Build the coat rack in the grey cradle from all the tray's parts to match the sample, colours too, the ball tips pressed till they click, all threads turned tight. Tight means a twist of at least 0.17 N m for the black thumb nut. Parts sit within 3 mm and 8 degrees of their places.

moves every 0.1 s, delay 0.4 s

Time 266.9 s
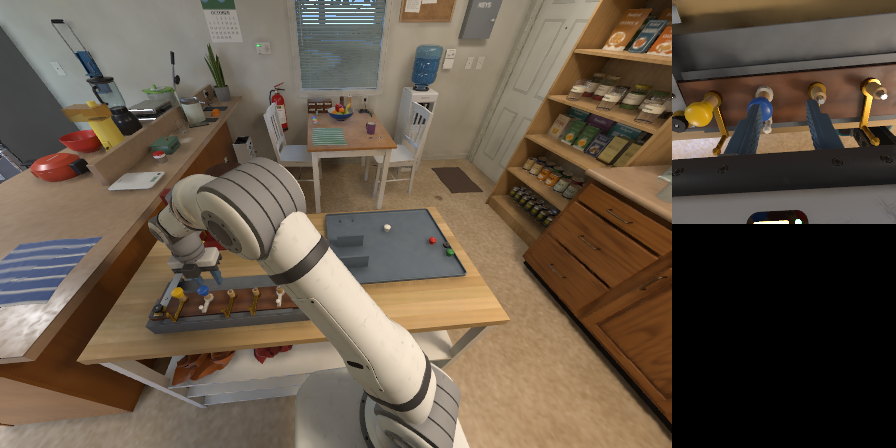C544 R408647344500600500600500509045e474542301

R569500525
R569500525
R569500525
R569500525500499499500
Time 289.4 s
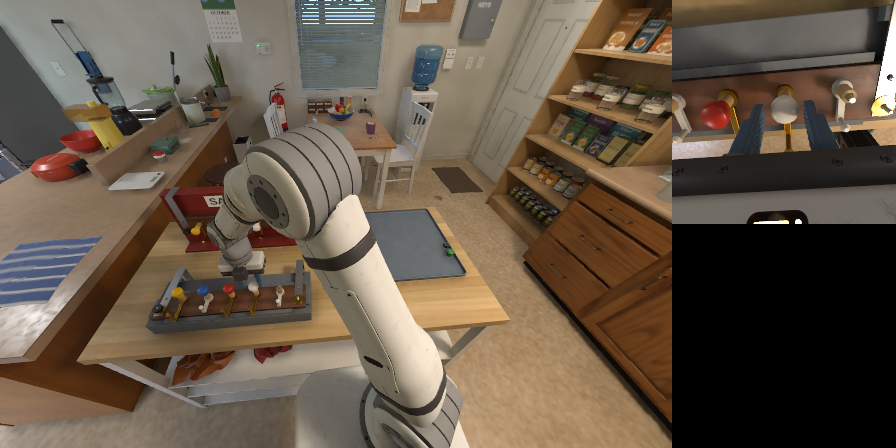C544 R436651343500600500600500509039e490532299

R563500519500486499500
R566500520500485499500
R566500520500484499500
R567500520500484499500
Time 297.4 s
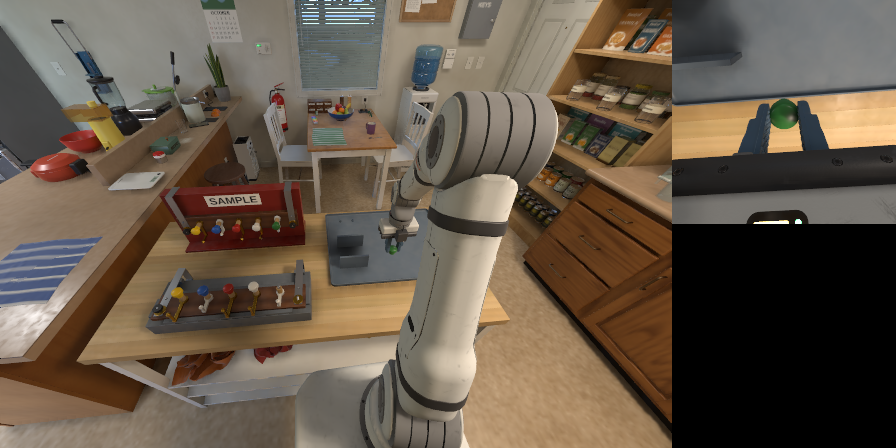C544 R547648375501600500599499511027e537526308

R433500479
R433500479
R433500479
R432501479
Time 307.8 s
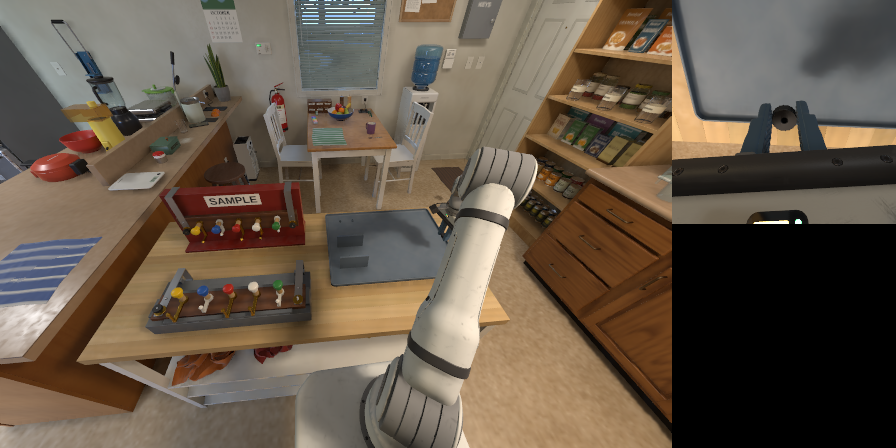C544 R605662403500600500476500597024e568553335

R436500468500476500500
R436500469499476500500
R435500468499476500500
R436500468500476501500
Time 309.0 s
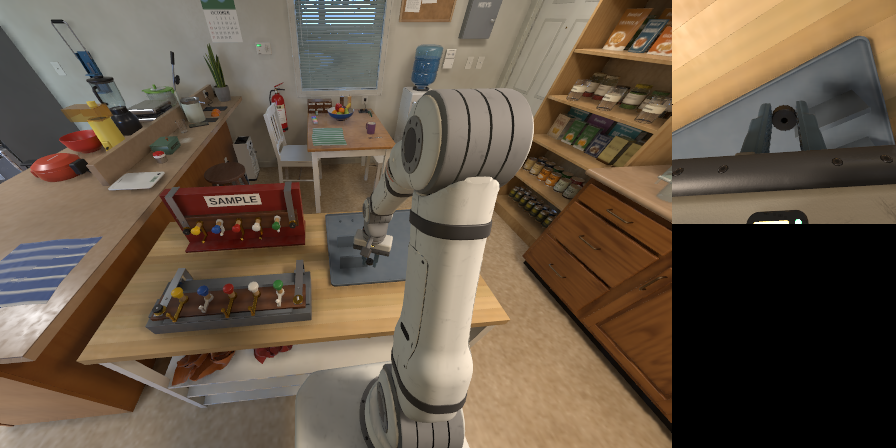C544 R527655365501600499405501530024e529525305

R436501469500476500500
R439501471500478501500
R445502474499480501500
R459502481499485501500
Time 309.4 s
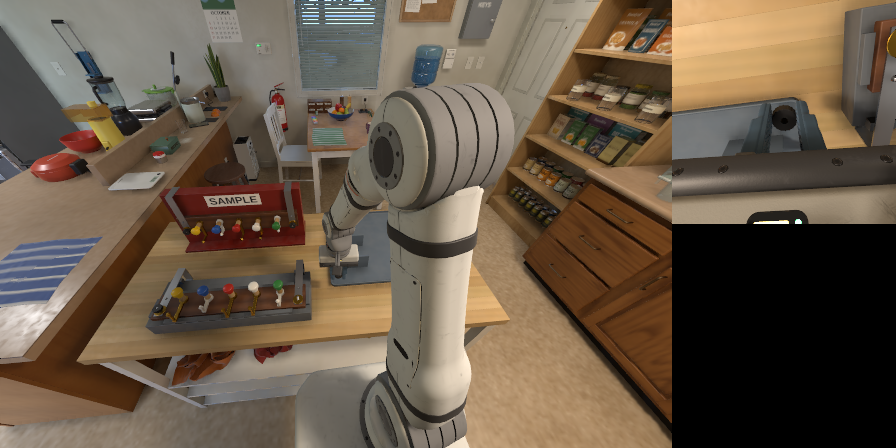C544 R497655350501600499400501491024e520523298

R474502488500490501500
R488501495
R496500499
hold
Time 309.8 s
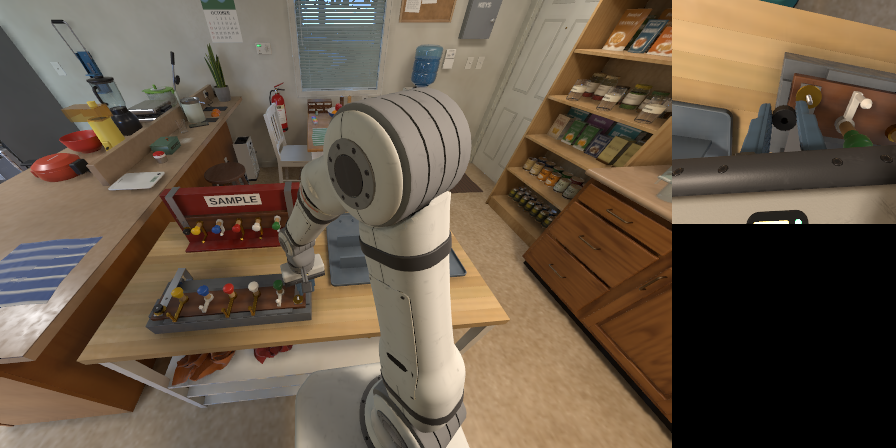C544 R474655339501600500408501461024e510523295

hold
R500503500
R500507500
R500510500
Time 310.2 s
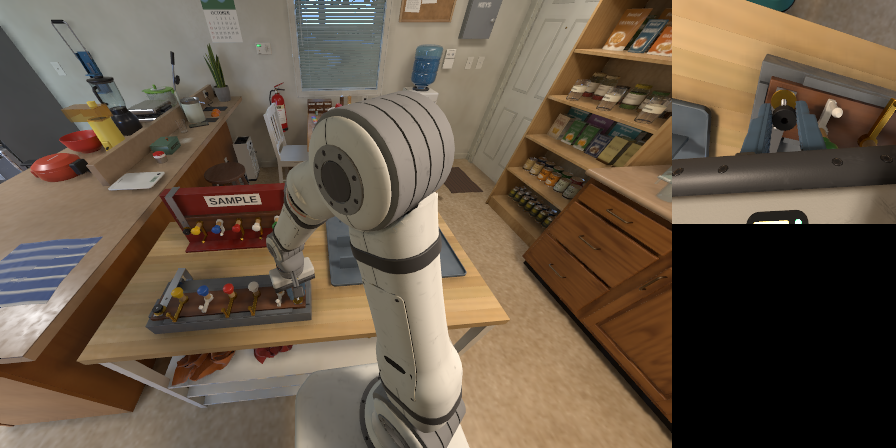C544 R470656337500600500410500456024e507524294

R500509500
R500508500
R500508500
R500507500
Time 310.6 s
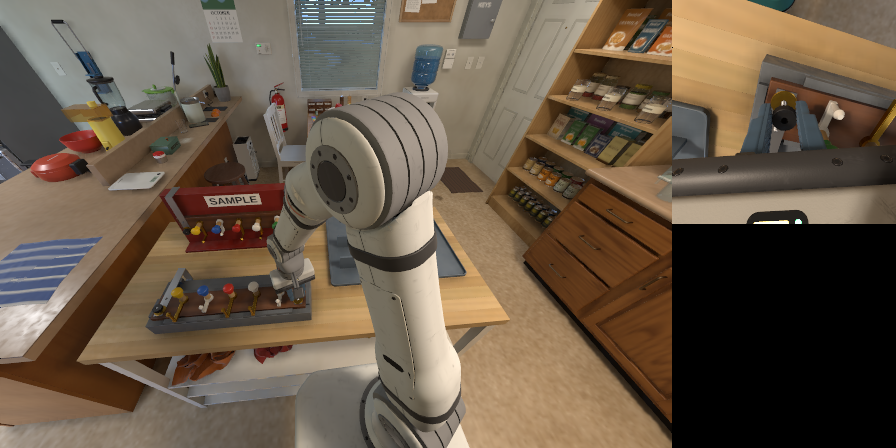C544 R470657337500600500410500456024e506524295

R500505500
R500503500
hold
hold
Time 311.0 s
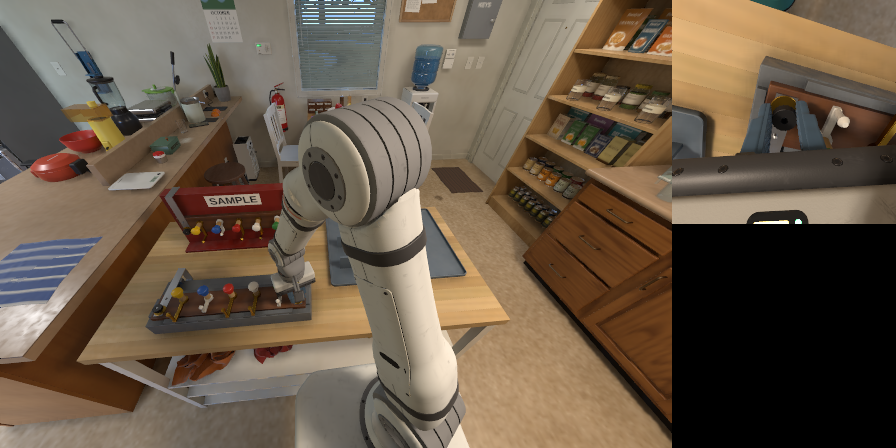C544 R470661337500600500410500456024e504526297

R498502500500524500500
R497502500500549500500
R497502500500561500500
R497502501500562500500
R497502501500563500500
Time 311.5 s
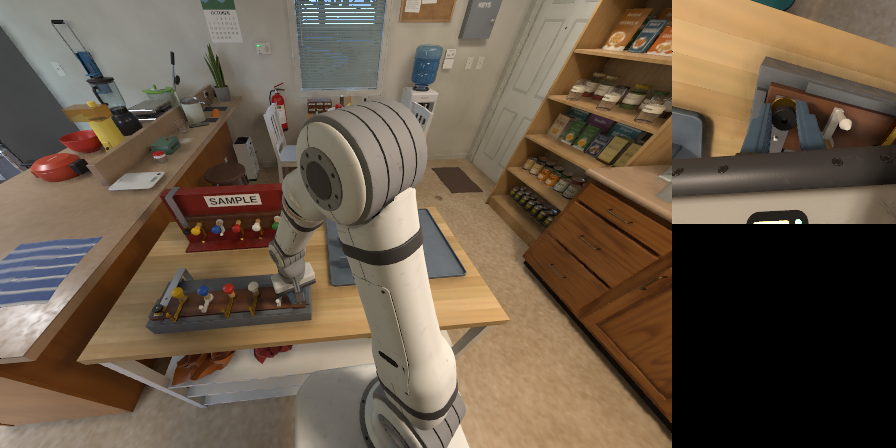C544 R470662337500600500410500456024e504526298

R497502502500563500500
R498502502500563500500
R498502502500563500500
R499502503500563500500
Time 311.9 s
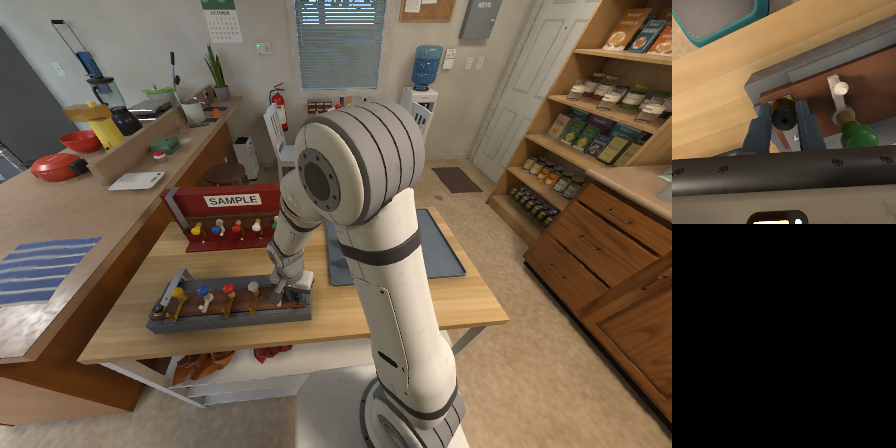C544 R469662337500600500402500520024e503526298

R499502503500563500500
R500502503500563500500
R501502503500562500500
R501502502500562500500
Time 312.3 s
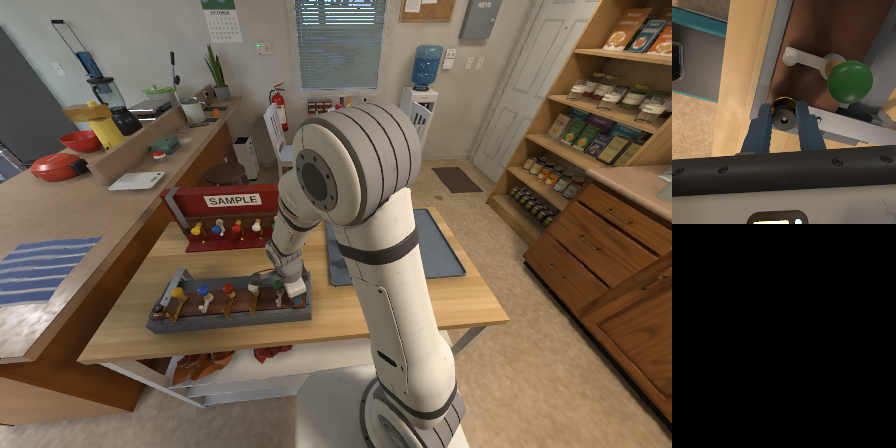C544 R468662338501600500454500589024e503527299

R502502502500563500500
R502502501500563500500
R502502501500563500500
R502502500500563500500
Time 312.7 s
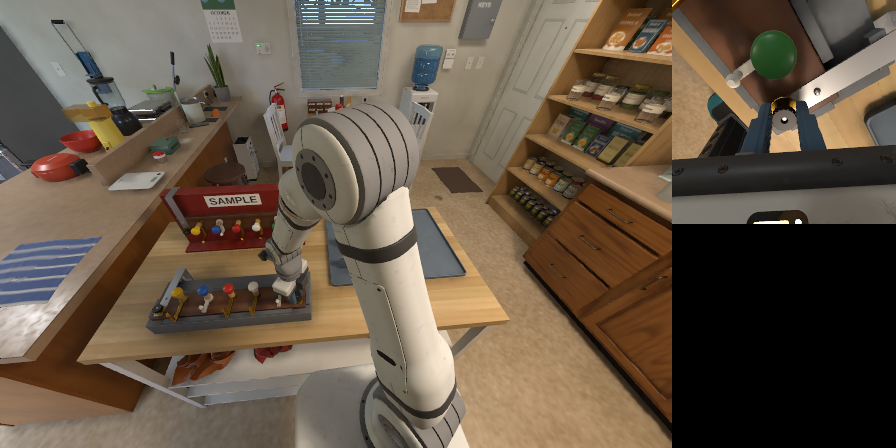C544 R468662339501600499549500587024e502527299

R502502500500563500500
R502502499500563500500
R502502499500563500500
R501502498500563500500
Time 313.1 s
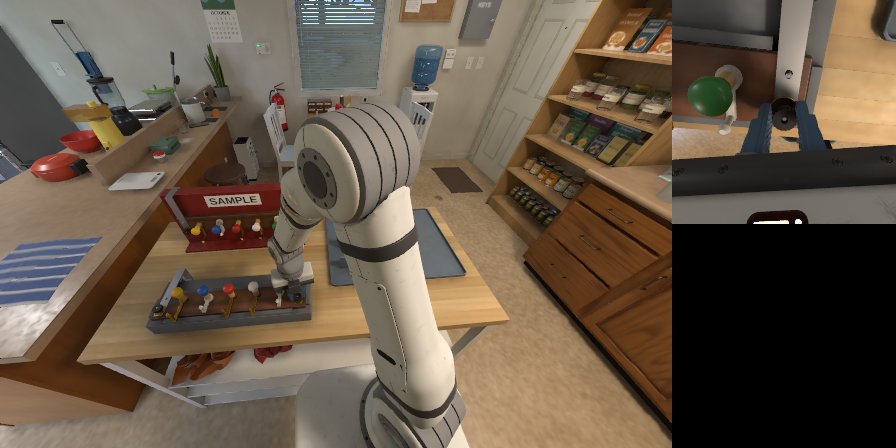C544 R469662339501600499599499517024e503527300

R501502498500563500500
R500502497500562500500
R500502497500562500500
R499502497500563500500
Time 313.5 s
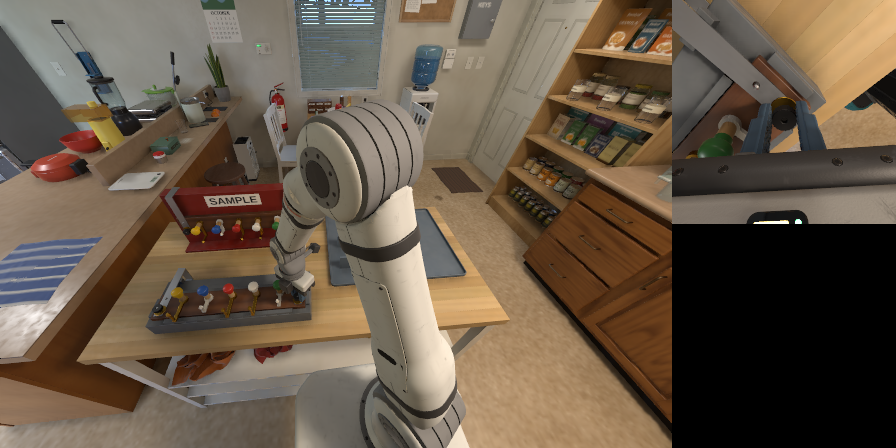C544 R470662339500600499582499443024e503527300

R499502497500559500500
R499502498500538500500
R499502499500516500500
hold
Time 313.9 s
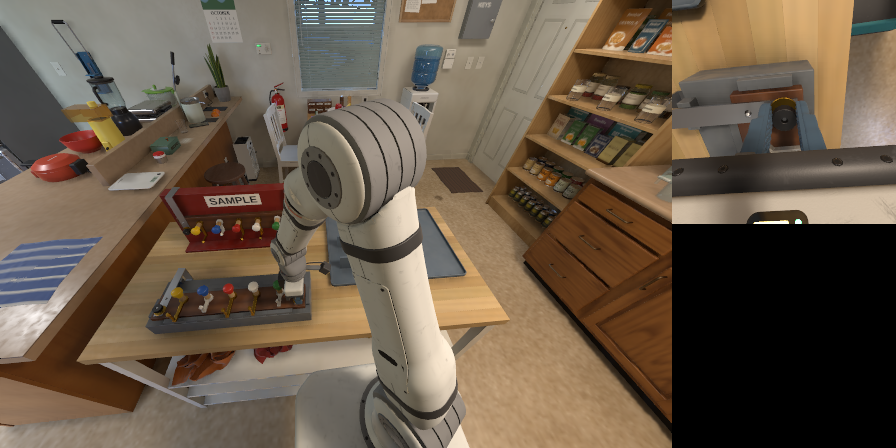C544 R470662338500600499497499400024e504526299

hold
R500502500500500500510
R500502500500500500508
hold
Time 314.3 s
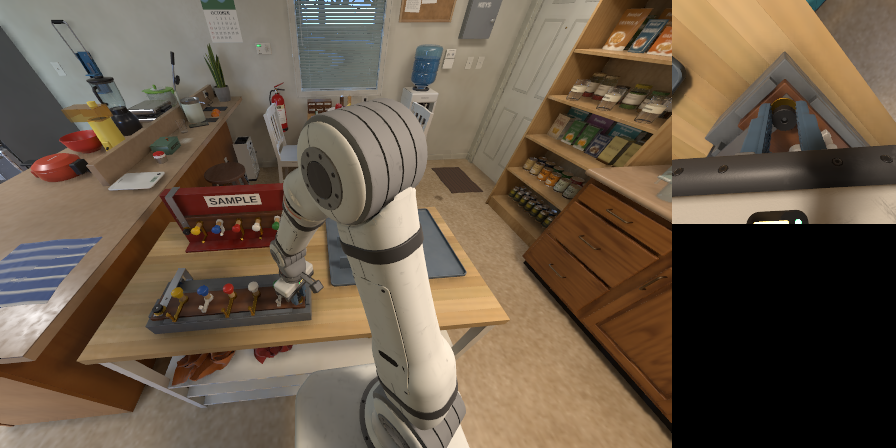C544 R470662337500600500445500416024e504526298

hold
R499500500500496500500
R499499500500475500500
R499499501500453500500
R498499502500441500500
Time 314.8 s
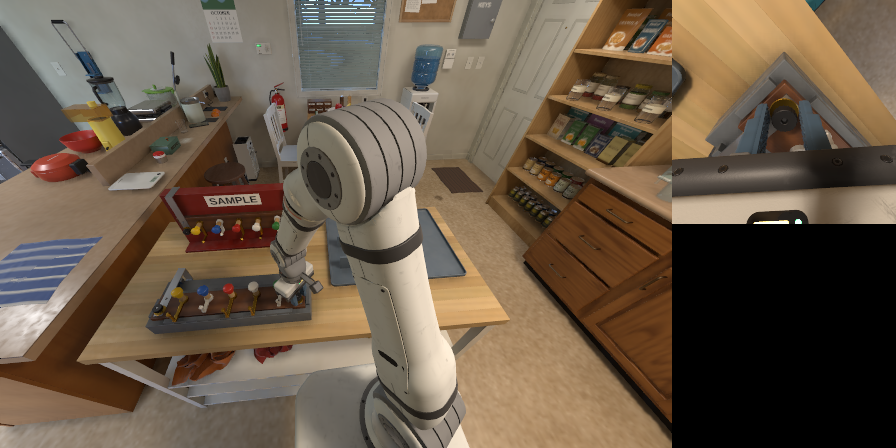C544 R470662337500600500444500417032e504526299

R498500502500438500500
R498500501500438500500
R499499501500438500500
R499499501500438500500
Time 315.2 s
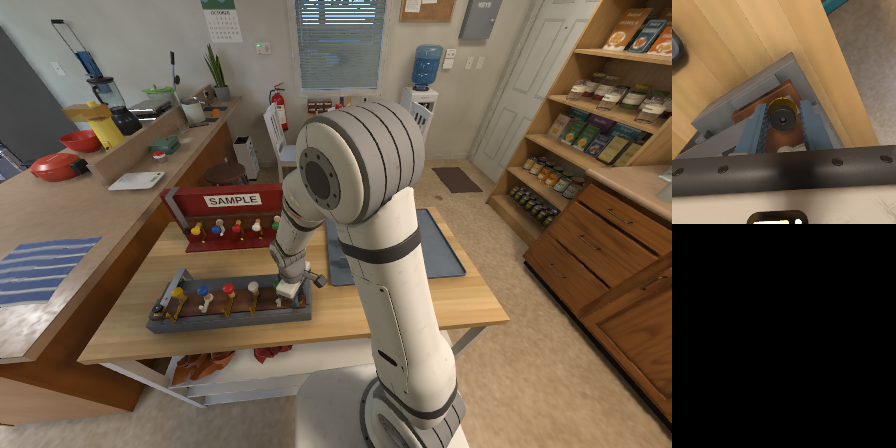C544 R470662337500600499464500407032e503526299

R500499500500438500500
R500500500500438500500
R500499500500438500500
R500499500500438500500
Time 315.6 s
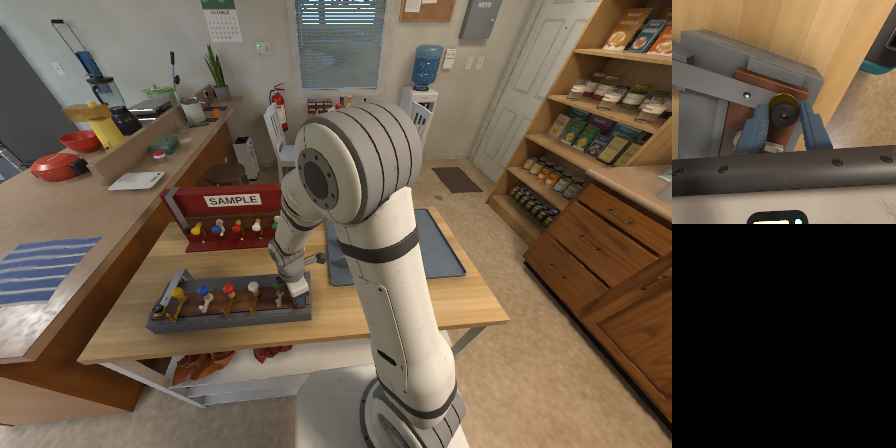C544 R469662338500600499549499413032e503527299

R500500500500438500500
R500500500500438500500
R500500500500438500500
R499500499500438500500
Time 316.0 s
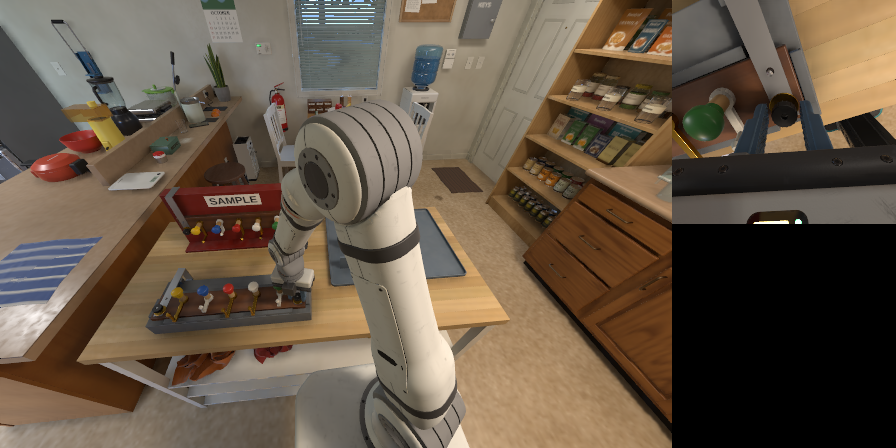C544 R469662338500600499600500494032e503527299

R500500499500438500500
R500500500500438500500
R500500500500438500500
R500500500500438500500
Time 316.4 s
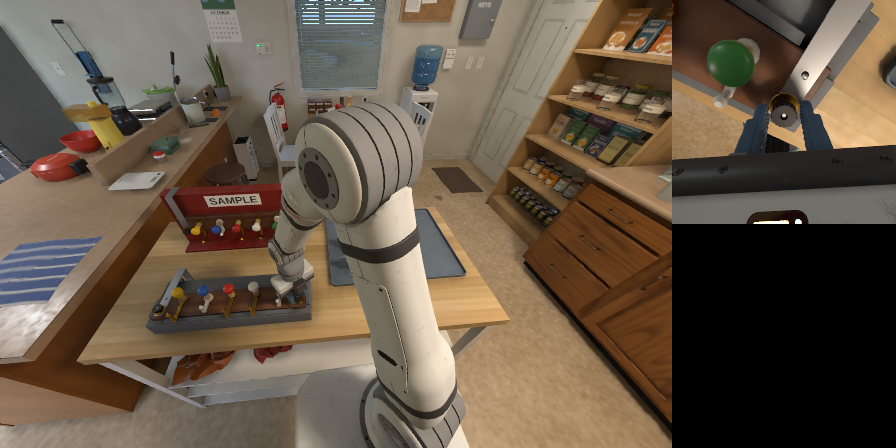C544 R469662338500600499568500573032e503527299

R500500500500437500500
R501499500500438500500
R501499500500438500500
R500500500500438500500
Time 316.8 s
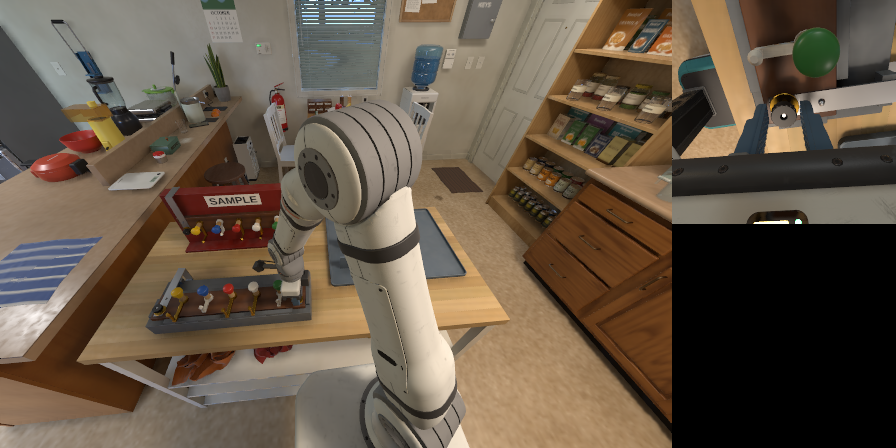C544 R469662338500600499487501599032e503527299

R500500500500438500500
R500500500500438501500
R500500500500442501500
R500500500500462500500
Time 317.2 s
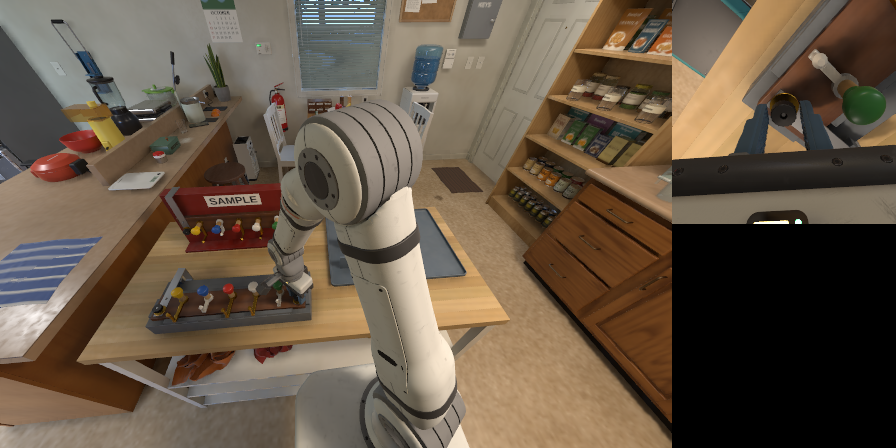C544 R469662338501600499421501561032e503527299

hold
hold
hold
R501500500500500500495
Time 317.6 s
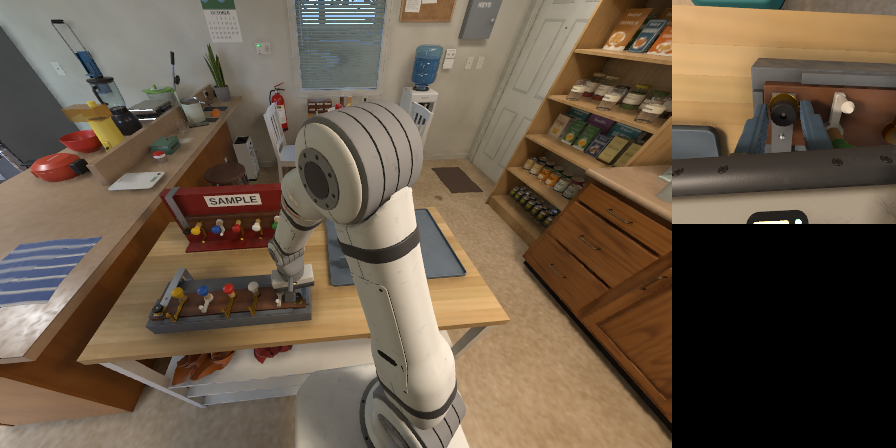C544 R469662338500600499405500469032e503527299

hold
R500500500500500500495
hold
R500499500500500500495
hold
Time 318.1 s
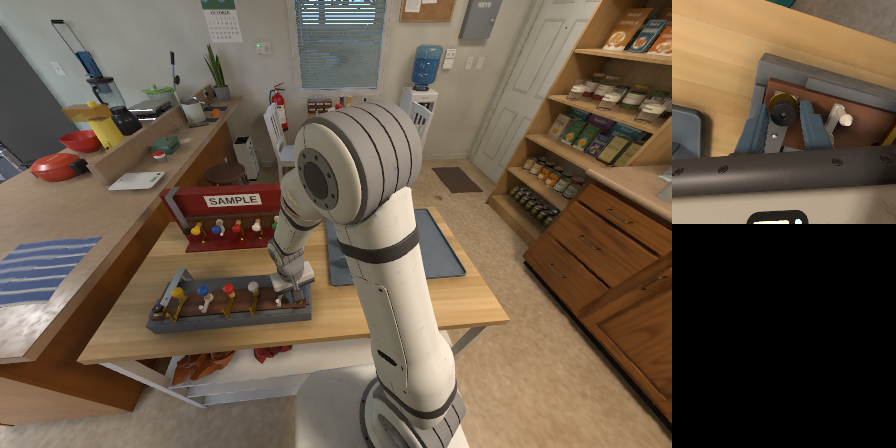C544 R469662338501600499410500456032e503527299

R500500500500500500495
R500500499500500500495
hold
R500500499500500500495
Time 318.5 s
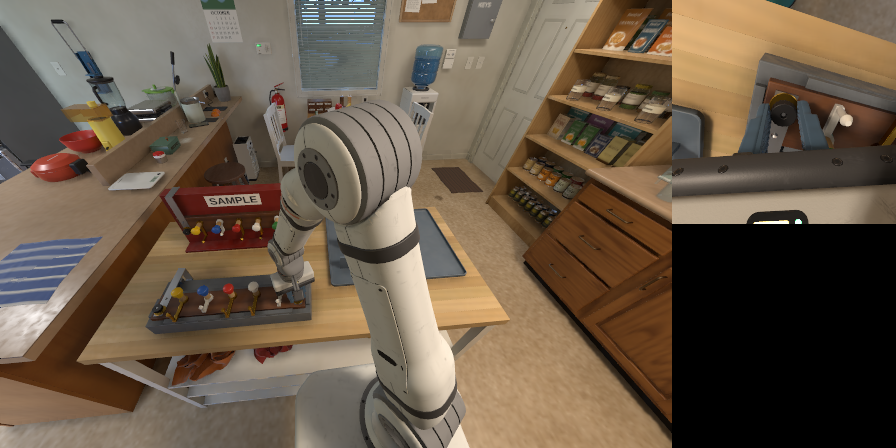C544 R469662338501600499410500456027e503527299

R500500499500513500504
R500500499500537500500
R500500499500555500500
R500500499500562500500
R500500499500563500500
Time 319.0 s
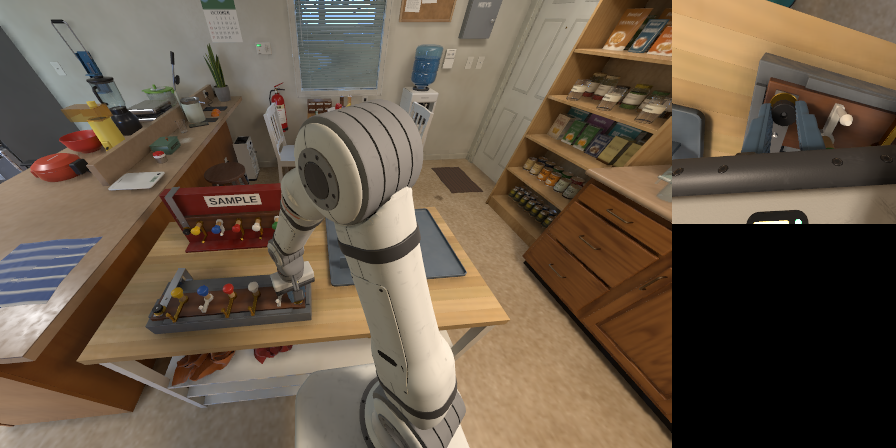C544 R469662338501600499410500456023e503526299

R500500500500562500500
R500500500500562500500
R500500500500562500500
R500500500500562500500
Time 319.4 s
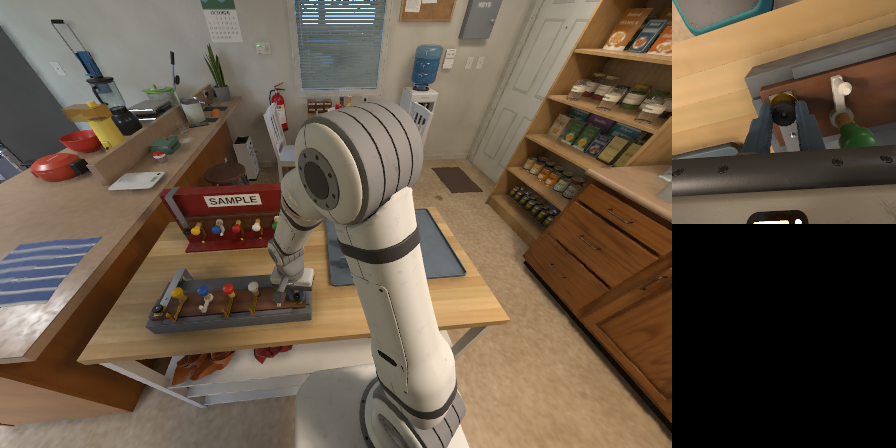C544 R469662338501600500402501521023e503526299

R500500500500562500500
R500500500500562500500
R500500500500562500500
R500500500500562500500
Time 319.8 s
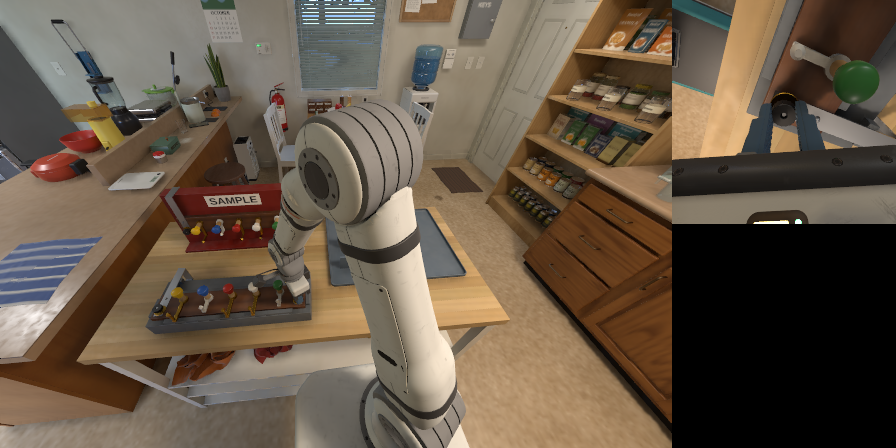C544 R469662338501600499454501589023e503527299

R500500500500562500500
R500501500500562500500
R500501500500562500500
R500501500500562500500
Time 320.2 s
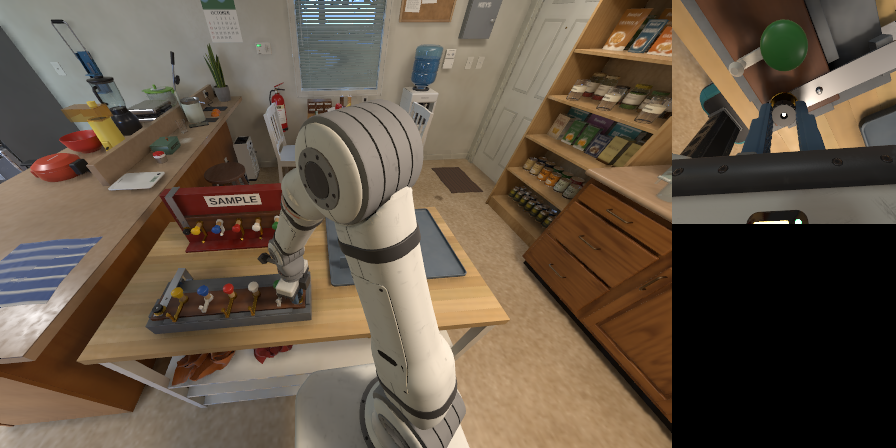C544 R469662338500600499539501592023e503527299

R500501500500563500500
R500501500500563500500
R500501500500562500500
R500501500500562500500
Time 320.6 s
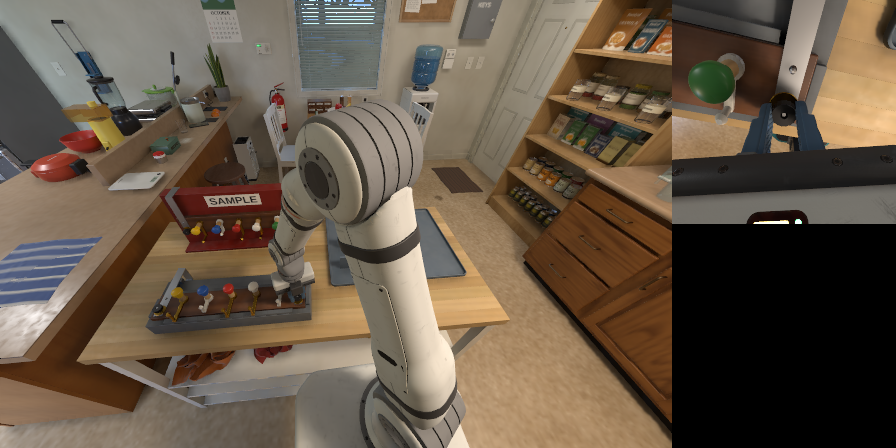C544 R469662338500600500596500528023e503527299

R500501500500562500500
R500501500500562500500
R500501500500562500500
R500501500500562500500
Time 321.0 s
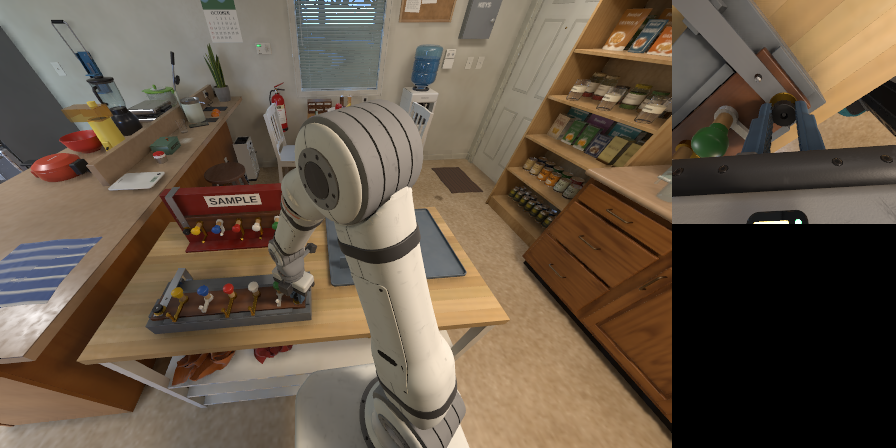C544 R469662338500600500588500452023e503527299

R500501500500562500500
R500501500500549500500
R500501500500526500500
hold
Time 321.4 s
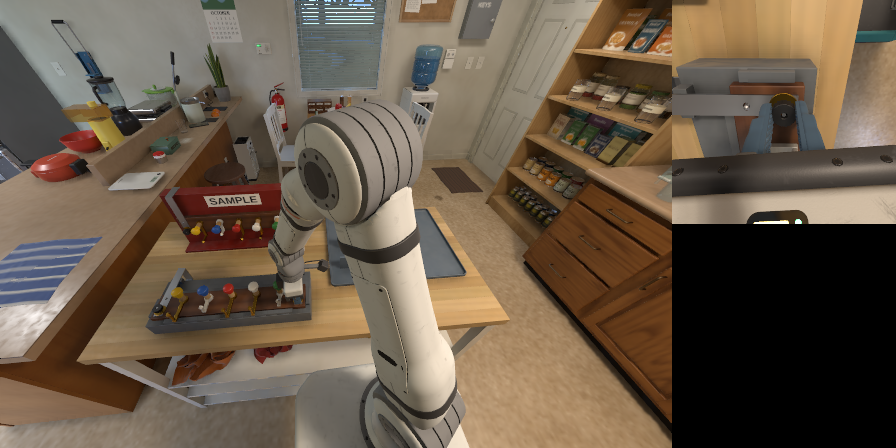C544 R469662338501600500519500402023e503527299

hold
hold
R500501500500499500510
hold
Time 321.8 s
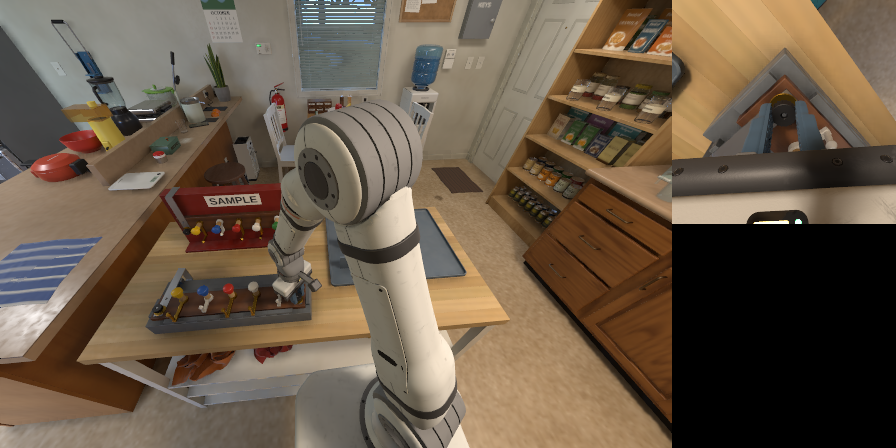C544 R469662338501600500445500417023e503527299

hold
hold
R501499499500487500500
R500499500500463500500
R500500500500445500500
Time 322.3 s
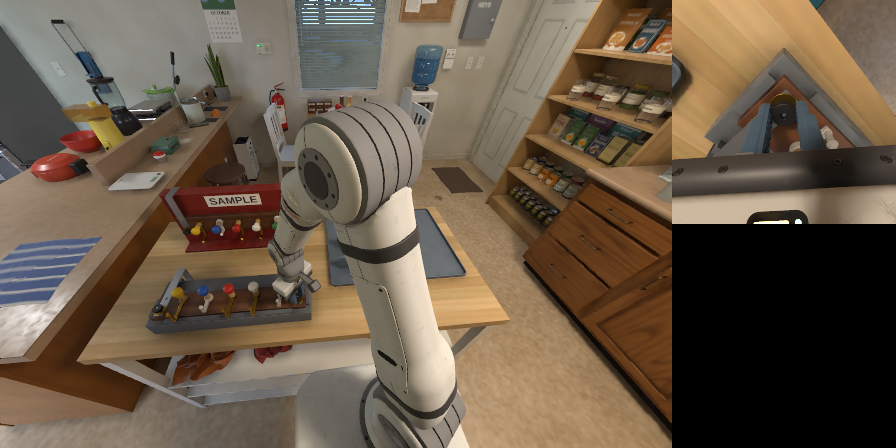C544 R469662338501600500444500417029e503527299

R500500500500439500500
R500500500500438500500
R500499500500438500500
R500500500499438500500
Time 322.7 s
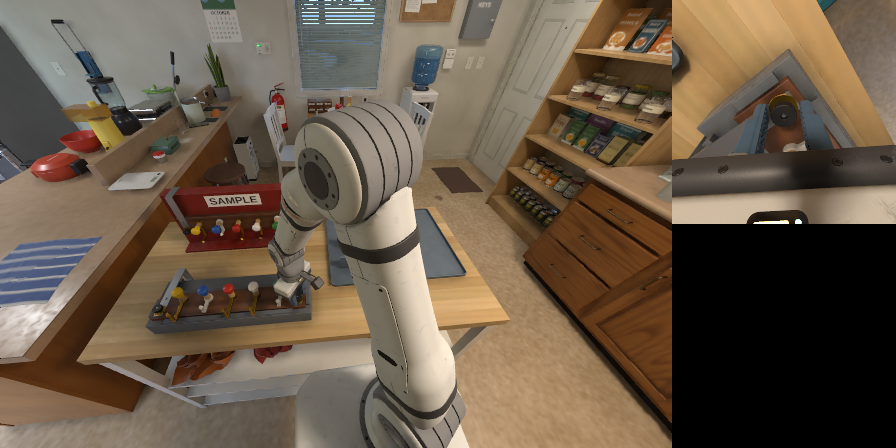C544 R469662338501600500464500407033e503527299

R500500500499438500500
R500500500500438500500
R500499500500438500500
R500499500500438500500
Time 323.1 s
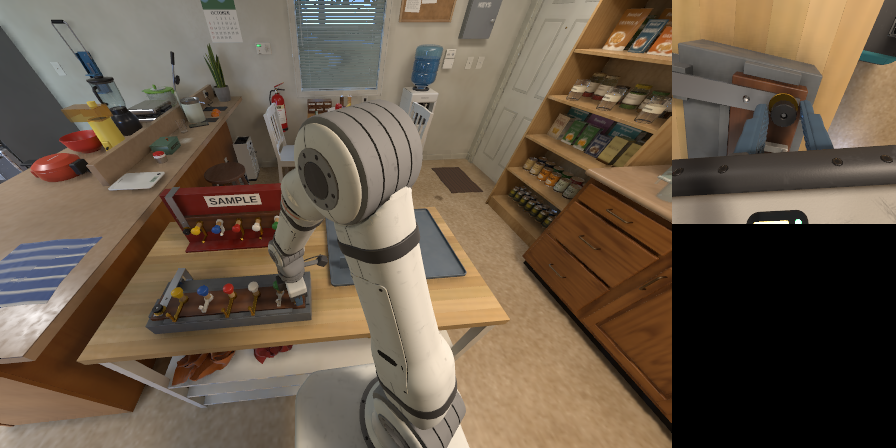C544 R469662338500600500539500408033e503527299

R499500500500438500500
R499500500500438500500
R500500500500438500500
R500500500500438500500
